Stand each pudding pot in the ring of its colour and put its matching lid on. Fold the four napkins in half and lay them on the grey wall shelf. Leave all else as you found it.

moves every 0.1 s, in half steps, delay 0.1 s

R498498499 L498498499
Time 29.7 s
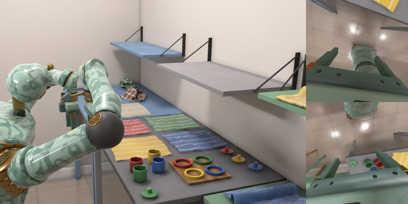C515 R456603522501600500461500592110e472571455 L415625600500600500539500408110e372581655

E508490
E527466
L500500500 E549439
E563422
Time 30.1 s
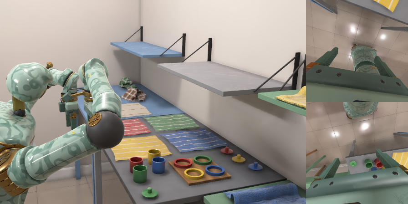C515 R456603522501600500461500592110e472571455 L415625600500600500539500408110e371581655

E558427
E539452
hold
hold
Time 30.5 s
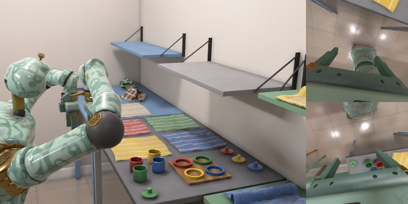C515 R456603522501600500461500592110e472571455 L415625600500600500539500408110e372581655

hold
hold
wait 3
B502500500
B505500500
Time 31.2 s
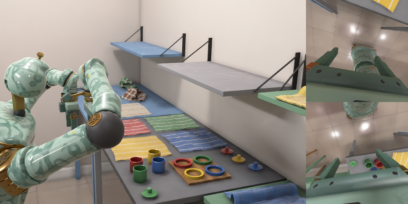C515 R456603522501600500461500592110e472571455 L415625600500600500539500408110e372581655

B508500500
B511500500
R500500500 B514500500
B517500500
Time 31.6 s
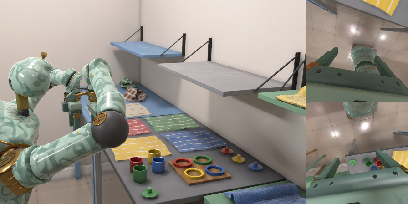C515 R459603523501600500461500592110e475571456 L419625602500600500539500408110e374581657

B518500500
B519500500
B520500500
B520500500
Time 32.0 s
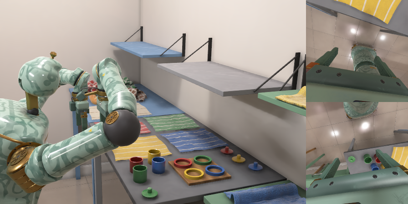C515 R467603526501600500461500592110e482571459 L426625605500600500539500408110e381581660

B520500500
B519500500
B517500500
B514500500
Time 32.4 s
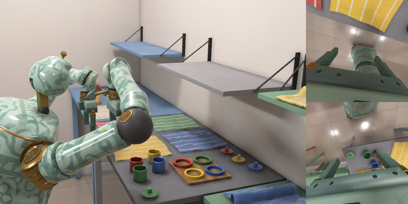C515 R475603530501600500461500592110e490571463 L434625608500600500539500408110e389581663

B512500500
B509500500
B506500500
hold
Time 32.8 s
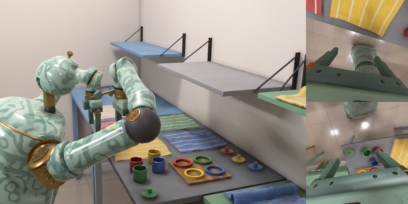C515 R479603532501600500461500592110e495571465 L438625610500600500539500408110e394581665

hold
hold
E493506
E470524
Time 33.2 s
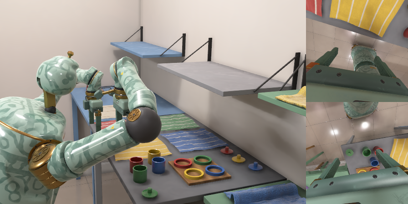C515 R479603532501600500461500592110e496571465 L438625610500600500539500408110e395581665

E441549
E419568
E416570
E435554
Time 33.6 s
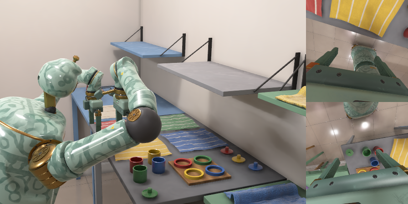C515 R479603532501600500461500592110e496571465 L438625610500600500539500408110e395581665

hold
hold
hold
hold
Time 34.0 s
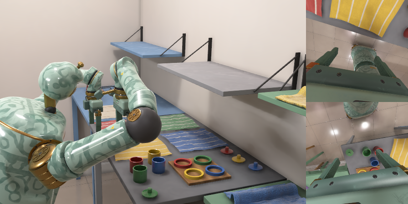C515 R479603532501600500461500592110e496571465 L438625610500600500539500408110e395581665

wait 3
R500500502500504500500
R501502504500508500500
R506506508500516498500
R508510510503524497496
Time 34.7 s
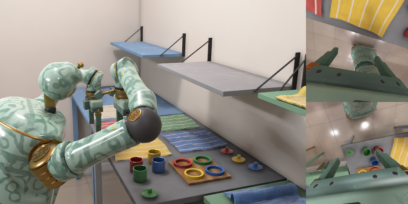C515 R479603532501600500463500593110e496571466 L438625610500600500539500408110e395581665

R509512512503530497500
R511514515503534495500
R512514517505536495500
R512514517505536495496
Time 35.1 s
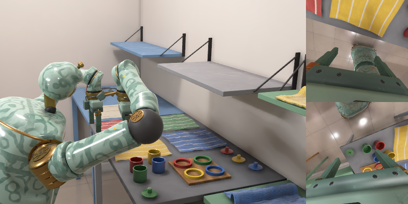C515 R482606535504600501484499599106e497573467 L438625610500600500539500408110e395581665

R512516517505536495500
R512516517505536495500
R512514517507536496500
R512514517507536497495
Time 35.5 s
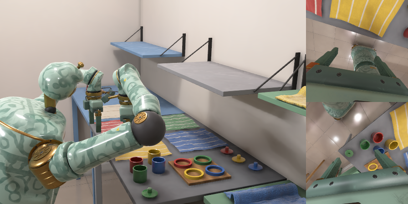C515 R485609539508600504511495599102e499575470 L438625610500600500539500408110e395581665

R512514517507534497500
R512514517509534496500
R512514517509536496500
R513514515509536498496
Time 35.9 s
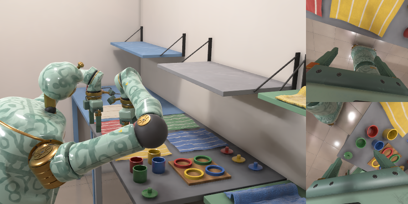C515 R488613543512599507536489593097e500578472 L438625610500600500539500408110e395581665

R512514517509534498500
R512514517511536498500
R510514517511536498500
R511514515510534500496
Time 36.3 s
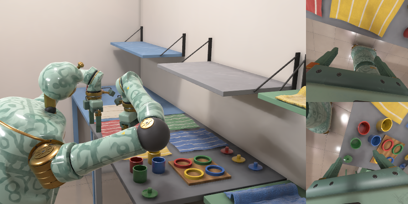C515 R491616546515598510560483578093e502581474 L438625610500600500539500408110e395581665

R512514517510534500500
R512514517510536500500e509524512
R512514517512536501500
R512514517512534501496
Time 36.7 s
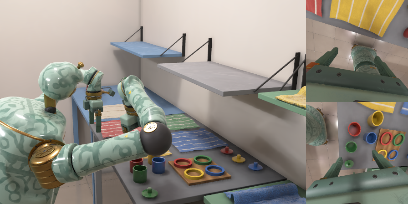C515 R493619550518597513578478559089e504585476 L438625610500600500539500408110e395581665

R513514515512534501500
R513514515512534501500
R512514517512534501500
R512516517514534501496
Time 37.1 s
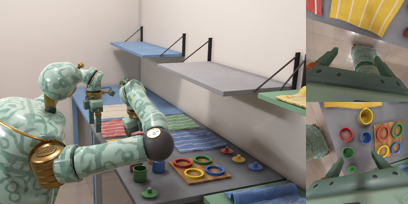C515 R496623553521596517590474535085e505590478 L438625610500600500539500408110e395582665

R512514517514534503500
R512514517514534503500
R512514517514534503500
R513514515515534506495
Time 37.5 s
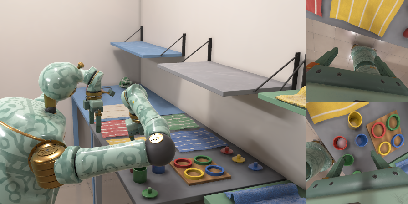C515 R499626557524595521596474508081e506595480 L438625610500600500539500408110e395582665

R513514515515534506500
R512514517516532504500
R510514517515532506500
R510514517515532506496e502532511
